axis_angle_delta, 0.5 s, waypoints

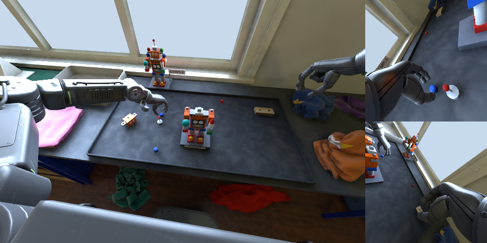R 497 -309 288, 0 2 -100, 87 50 1, 19, tips 13 23 104, 20 55 106, 5 55 105, -8 34 55, -18 33 50. L 569 182 40, -1 0 -100, -72 70 0, 30, tips 12 -18 104, 20 -60 105, 5 -61 105, -8 -34 55, -18 -32 50. Base. Camera 128 10 551, 61 9 -79, 14 -99 0

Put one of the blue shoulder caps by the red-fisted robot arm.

right position: 0.2 -1.5 -0.5; rotation: -0.93 0.19 -0.33 1.0; gripper: 1.9; thumb: 0.0 0.1 0.0; middle: 0.0 0.0 0.0; ring: 0.0 0.0 -0.1; little: 0.0 0.0 -0.1
left position: 0.2 0.2 -0.4; rotation: 0.17 -0.98 -0.12 0.4; gripper: 3.0; thumb: 0.0 0.0 0.0; index: 0.0 0.0 0.0; middle: 0.0 0.0 0.0; ring: 0.0 0.0 0.0; little: 0.0 0.0 0.0
base: 0.0 0.0 0.0
